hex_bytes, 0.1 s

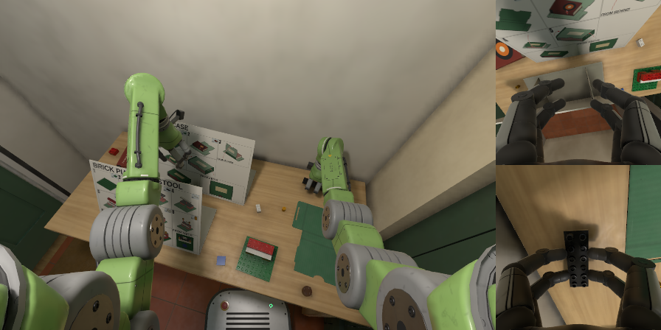R 291 835 475, 1 100 0, -46 0 -89, 26, tips 18 -22 130, 18 20 130, -18 21 130, -18 -21 130. L -237 558 416, 0 100 0, 87 0 -49, 41, tips 19 28 146, 18 -29 147, -18 -28 146, -18 28 146. Base. Head 0 55. Camera 864, 0 82 57, 100 0 0

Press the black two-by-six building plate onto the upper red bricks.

7FF7FA7F0800800800D2F800800800800800800800800800800800800800800800800800800AC4800800800800800800800800800800800800800800800800800
